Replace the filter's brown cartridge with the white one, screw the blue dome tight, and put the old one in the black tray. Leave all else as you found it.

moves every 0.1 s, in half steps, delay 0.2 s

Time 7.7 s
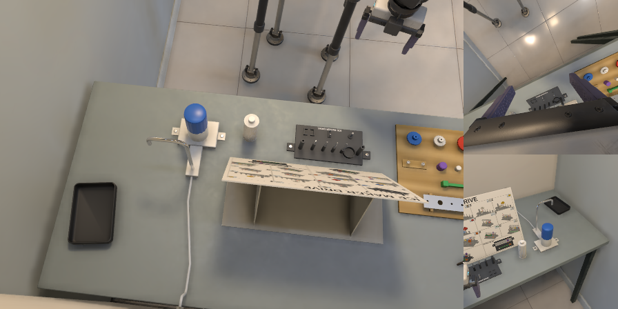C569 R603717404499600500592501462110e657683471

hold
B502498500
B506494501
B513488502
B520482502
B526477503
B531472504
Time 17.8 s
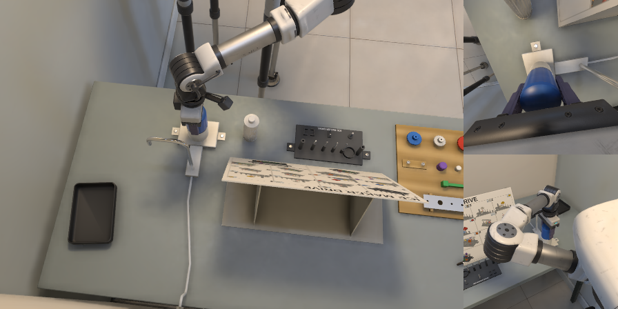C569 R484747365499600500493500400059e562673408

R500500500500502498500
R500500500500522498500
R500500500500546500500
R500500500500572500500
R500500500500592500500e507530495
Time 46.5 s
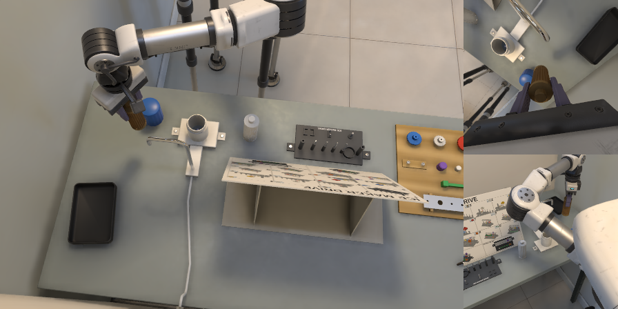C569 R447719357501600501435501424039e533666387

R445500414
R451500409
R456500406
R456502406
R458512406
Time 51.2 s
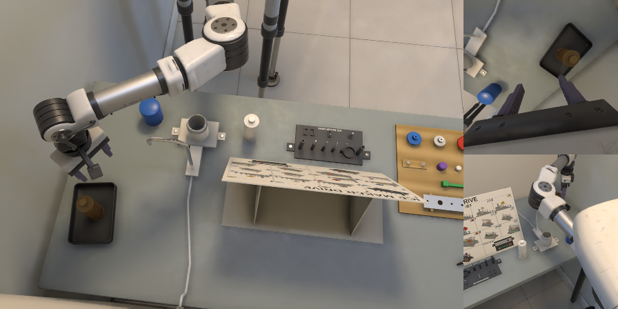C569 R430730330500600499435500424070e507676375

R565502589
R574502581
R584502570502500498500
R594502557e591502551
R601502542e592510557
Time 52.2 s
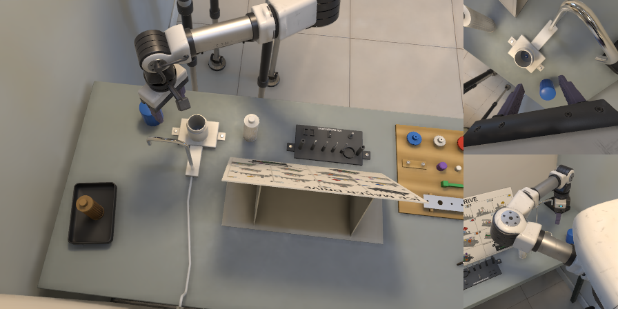C569 R473729365500600499435499424070e555673401

R610500495
R610500495
R606506494e542528565
R604514494502500498500
R582526495
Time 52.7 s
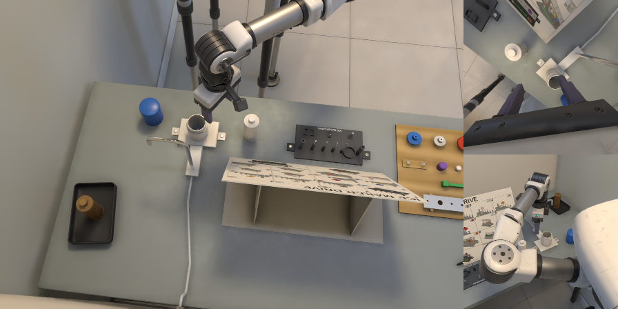C569 R503729364499600500435499424070e572677421

R547540499
R518538499
R504520499
hold
hold
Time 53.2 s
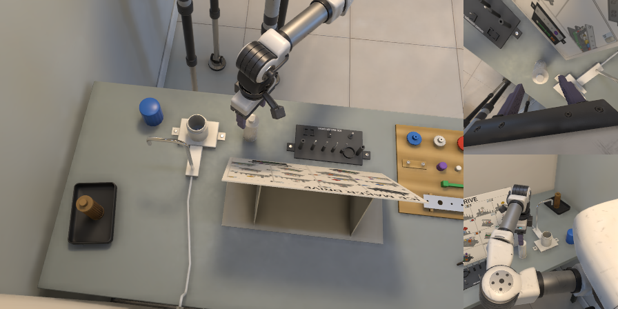C569 R521736364500600501435500424070e579684431

R500516500
R502532498
R504544499498500500500
R504548501
R502542500
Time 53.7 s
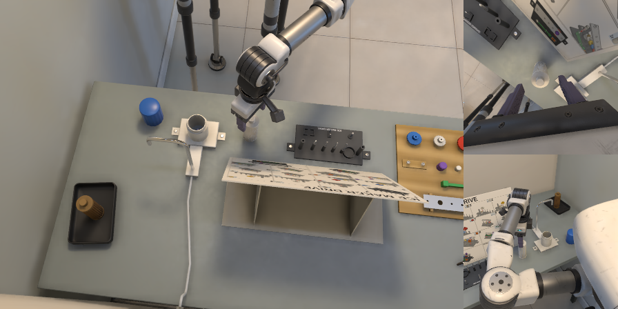C569 R521740363500600500435500424070e579686431

R500532500500500500460
R498520500500500500460
R500508500500500500460
R500502500
R500500500500500500460
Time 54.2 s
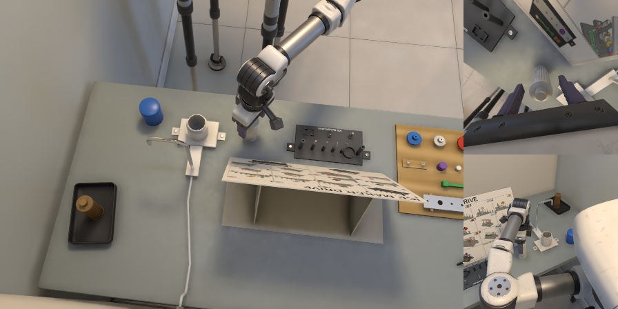C569 R521750363500600500435500424070e580691431

R500500500500500500460
R500500500500500500490
R500500500500500500490
R500500500500500500490
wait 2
R500480500
R500456500
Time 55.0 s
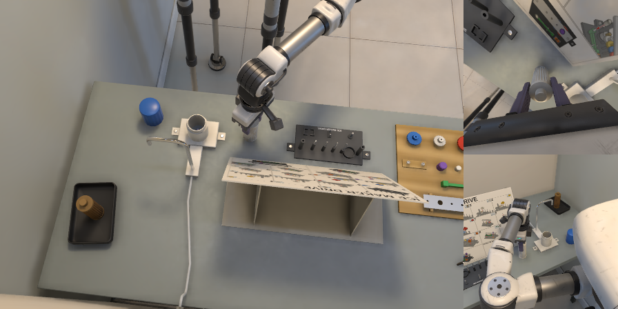C569 R521750363500600500435500424039e580691431

R496430499
R488414500
R471410502e484458483
R453420503
R432440506
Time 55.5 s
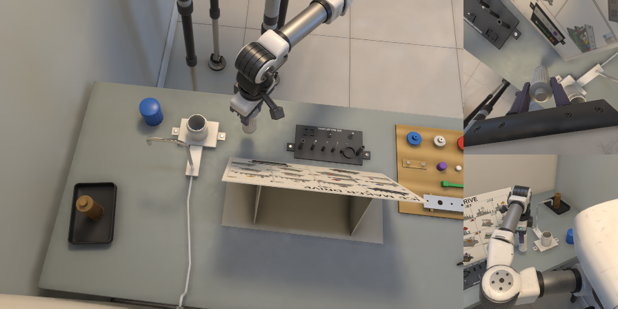C569 R520734363500600499435500424039e578684431

R416460505
R406480505
R404496505
R410508506
R422518506
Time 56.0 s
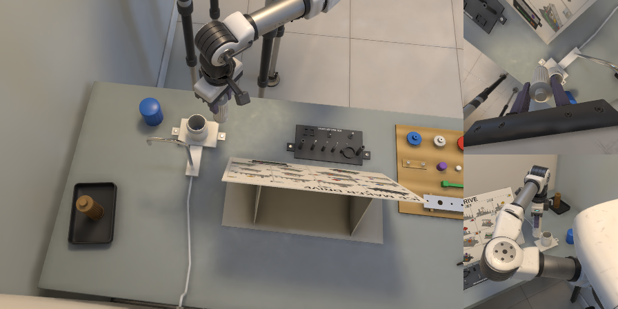C569 R499722364501600500435500424039e570674420

R451530502e479510464
R478534501
R494522499
R498508500
hold
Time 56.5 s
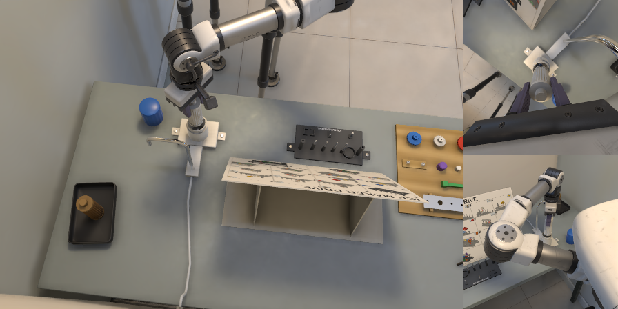C569 R484729365500600500435500424039e563673409

hold
hold
R502514498
R504532499
R504540499
R502544500
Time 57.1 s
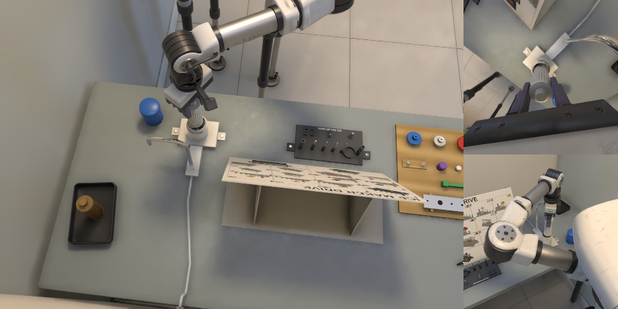C569 R484730365500600500435500424039e563674408

R502562498
R500568498
R500562500
R500554500
R500552500
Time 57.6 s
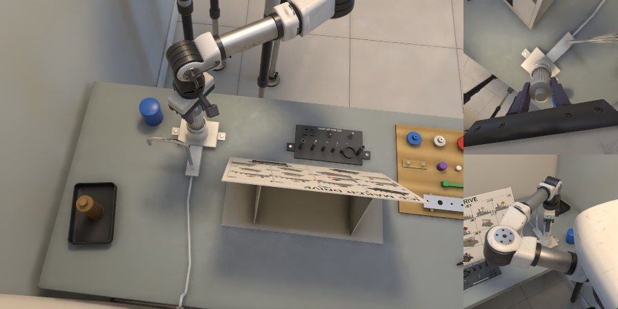C569 R485738365500600499435500424039e563677407

R500552500
R500550500
R502548498
R500540498
hold
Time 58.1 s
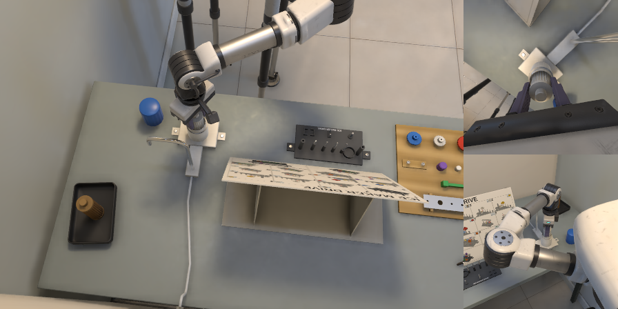C569 R485746365500600499435500424039e564680406

R500530500
hold
R500528500
R500522500
R500514500
R500506500
R500498500
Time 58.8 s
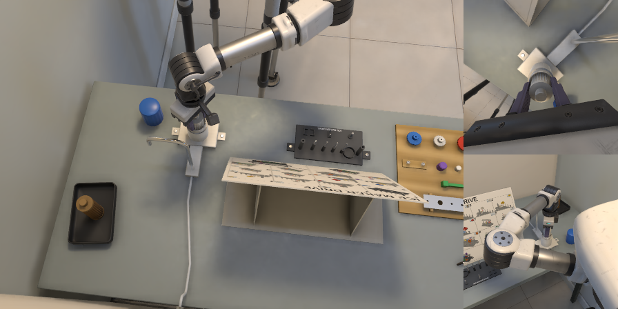C569 R485747365500600499435500424039e564681406

R500496500
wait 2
R500496500500500500540
R500496500500500500540
R500496500500500500540
R500496500500500500540
R500498500500500500540
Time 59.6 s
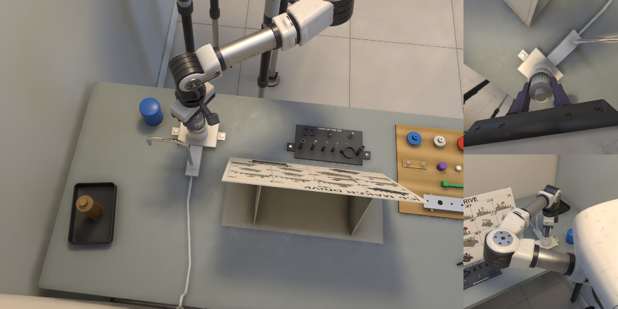C569 R485747365500600499435500424039e564681407

R500502500500500500527
hold
hold
R500488500
R500464500e498492502
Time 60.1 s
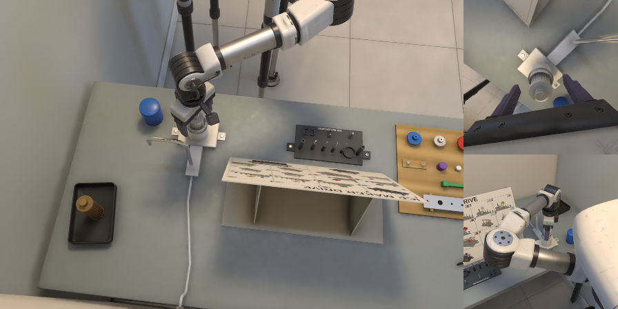C569 R485746365500600499435499424085e564680407

R491440505
R476424512
R450436523
R422470534
R407496540
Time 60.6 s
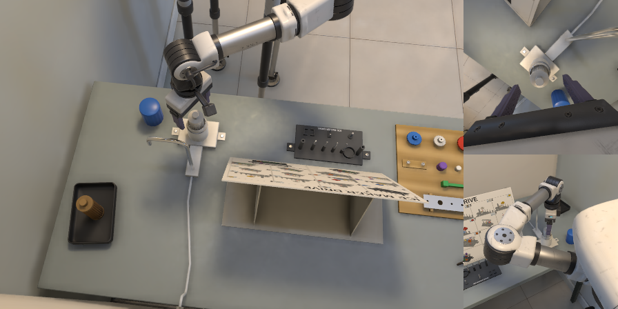C569 R483735366500600499435499424085e562676407

R400506543e434488443
R409520540e436526433
R420546534e439542436
R444560524e454532456
R472558512e477524476
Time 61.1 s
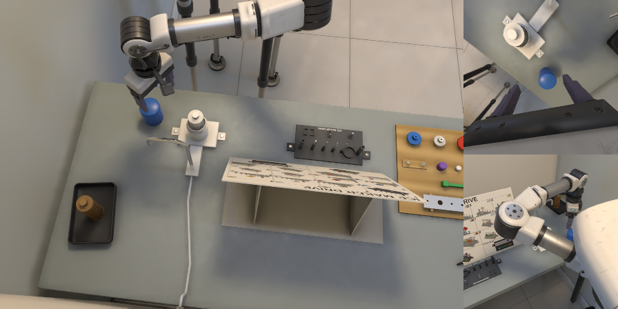C569 R459732376501600499435500424085e547672393

R491540505
R500520502
R500506500
hold
hold
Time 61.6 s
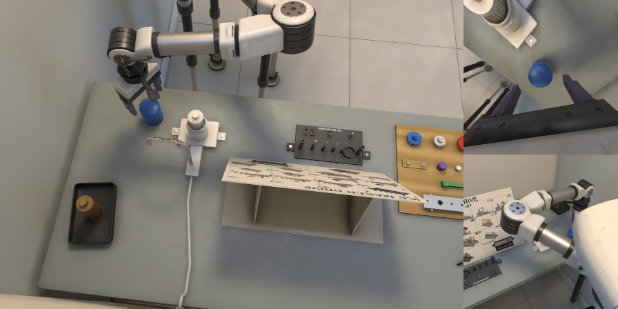C569 R451744379500600500435500424085e540678386

R502524498
R504550499
R502564498
R500568498
R500562498
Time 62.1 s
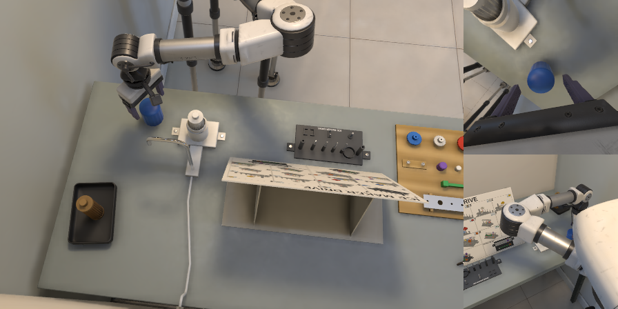C569 R451751379500600500435500424085e540681386

R502548498500500502460
R502528498500500502460
R500512500500500500460
R500504500500500500460
R500500500500500500460
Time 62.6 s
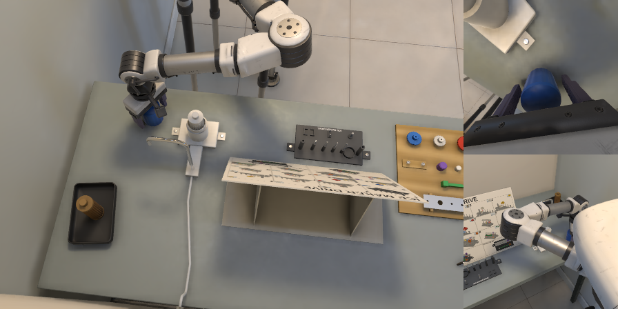C569 R452764379499600500435500424074e540687384

R500500500500500500490
R500500500500500500490
R500500500500500500490
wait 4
R500480500
R500456500
R500430500
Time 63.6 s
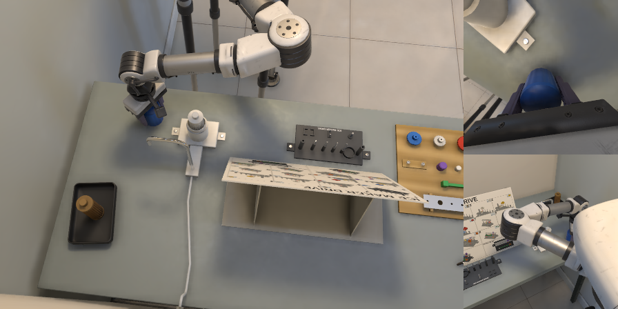C569 R451764379500600500435500424059e540688384

R500412502e504464513
R502404500500498500500e504462515
R506406499
R522410491500492500500
R539420484500484498500
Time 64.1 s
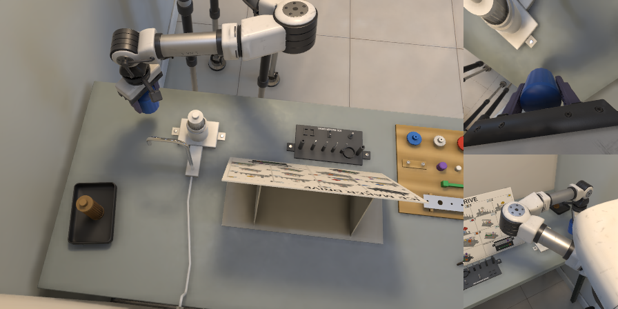C569 R452742379499600500436499423059e541679387

R561442473502476500500
R576466467502470500500
R587484463500468500500e559502552
R587496463500468498500e555512547
R581510464500470500500
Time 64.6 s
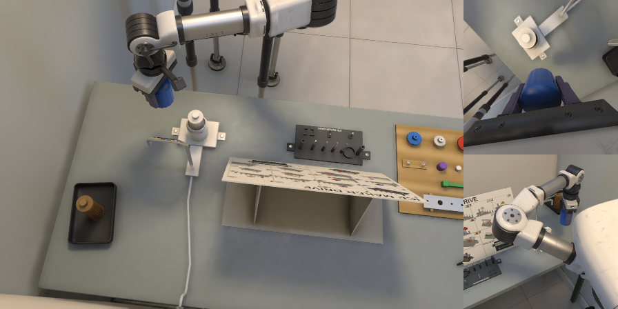C569 R467726373499600500453500412059e551671397

R569522470500474500500
R546530481498482498500
R520534491498492498500
R505524497
hold
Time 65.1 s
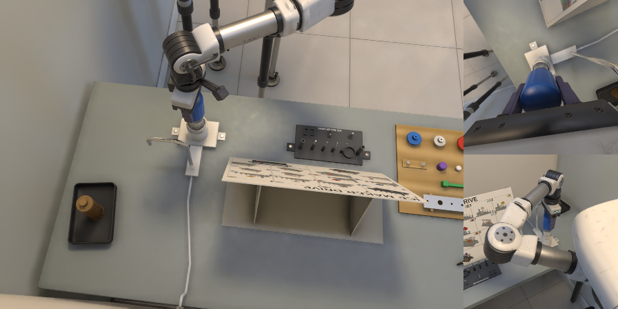C569 R484731365500600500473500404059e563675408

hold
R500500500
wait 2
R502516500
R502532498
R502540498
